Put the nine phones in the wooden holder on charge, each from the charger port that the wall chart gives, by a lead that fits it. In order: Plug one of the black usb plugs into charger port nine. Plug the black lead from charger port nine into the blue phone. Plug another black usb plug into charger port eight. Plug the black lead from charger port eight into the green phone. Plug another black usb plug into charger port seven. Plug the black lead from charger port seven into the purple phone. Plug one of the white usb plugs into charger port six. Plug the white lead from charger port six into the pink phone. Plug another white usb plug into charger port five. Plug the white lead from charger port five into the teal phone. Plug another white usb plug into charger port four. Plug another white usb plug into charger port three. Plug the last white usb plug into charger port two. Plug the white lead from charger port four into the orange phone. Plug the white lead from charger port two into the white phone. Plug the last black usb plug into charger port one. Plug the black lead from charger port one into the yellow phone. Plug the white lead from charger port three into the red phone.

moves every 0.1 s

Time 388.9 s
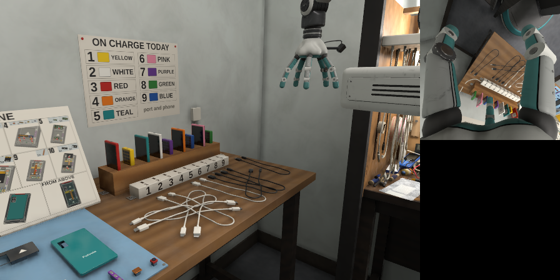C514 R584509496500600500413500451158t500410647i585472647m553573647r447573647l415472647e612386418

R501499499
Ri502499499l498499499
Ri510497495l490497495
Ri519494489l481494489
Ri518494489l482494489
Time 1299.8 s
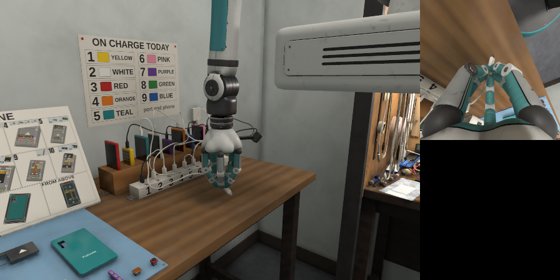C514 R505571427500600500432500427009t500489646i512496648m507510647r492511647l488496648e519408415

hold
hold
Rt500517491i487504492m492489492r508489492l513504492
Rt500520488
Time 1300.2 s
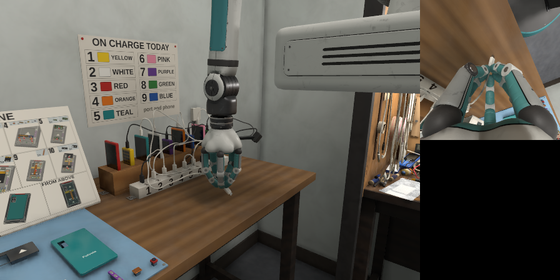C514 R505571427500600500432500427006t500491646i511497647m507509646r493510646l489497647e519408415

Ri487504492m492489492r508489492l513504492
Ri487503492m492489492r508489492l513503492
Rm492489491
hold
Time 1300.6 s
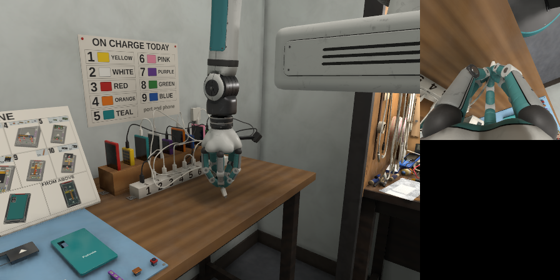C514 R505571427500600500432500427001t500494645i510498646m505507645r494509646l490498646e519408415

Ri487503492
hold
hold
hold
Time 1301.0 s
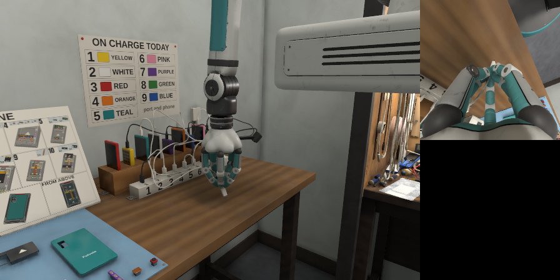C514 R505571427500600500432500427001t500494645i510498646m504507645r494509646l490498646e519408415

hold
hold
Ri506497501
hold
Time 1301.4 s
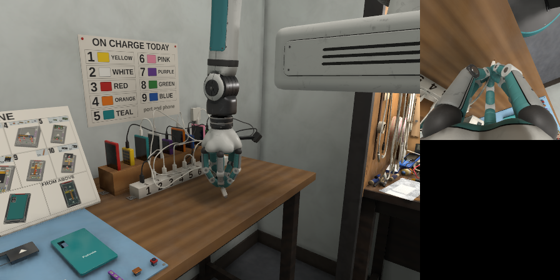C514 R505571427500600500432500427001t500494645i511497647m504507644r494509646l490498646e519408415

Ri506497500
Ri506497500m492489491
Ri506498500
Ri506498500
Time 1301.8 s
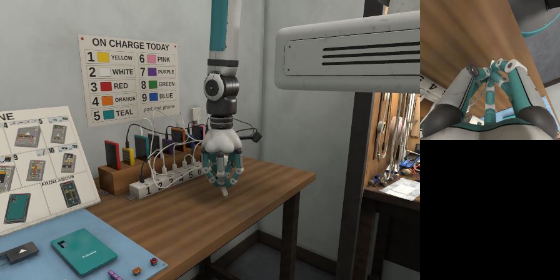C514 R505571427500600500432500427000t500494645i518494647m505505644r494509646l490499646e519408415

Ri506498500
Ri506498499r508489492
Ri506498499
Ri506498499
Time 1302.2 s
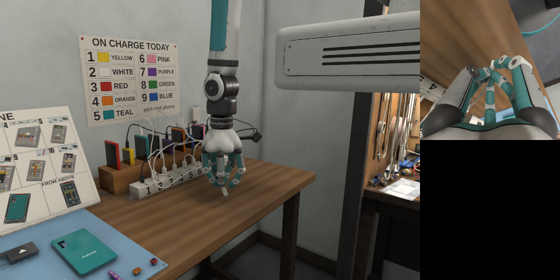C514 R505571427500600500432500427000t500494645i525492646m505505644r494509646l490499646e519408415

Ri508498500
Ri509497500
R499496500i509497501
R488482499i510497501
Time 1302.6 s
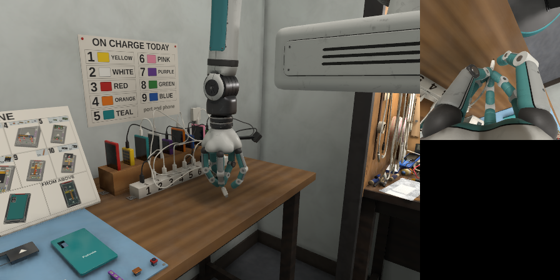C514 R505570427500600500432500427000t500494645i534489646m505505644r494509646l490499646e519407414

R476466497500501501500i510497501
R467456497502507501500i510497500
R462453497503512502500i509497500
R457455500504515502500
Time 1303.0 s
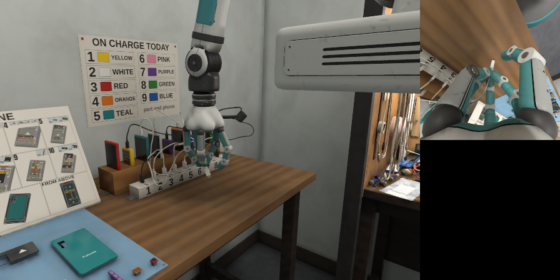C514 R491554426499600503425501433000t500494645i545485647m505505644r494509646l490499646e522396403

R454459503505516503500
R452462505506517503500
R451464507506519504500
R450467509507520504500
